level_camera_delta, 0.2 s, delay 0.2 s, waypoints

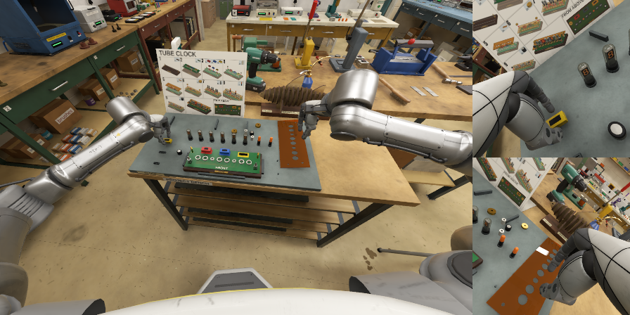R 233 394 451, 0 100 0, -6 0 100, 13, tips 15 30 135, 16 71 135, 7 47 81, -11 43 72. L -307 508 536, 0 100 -1, -12 -1 -99, 16, tips 15 -28 134, 17 -74 135, 7 -47 80, -11 -43 71. Base. Head -4 50. Camera 554, 0 77 64, 100 0 0

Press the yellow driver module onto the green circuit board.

R500500500t500499500i500501500m500500500r500500500 L500509500501500501501t500500499i500500500m500500500r500500499 B500500501 E505499
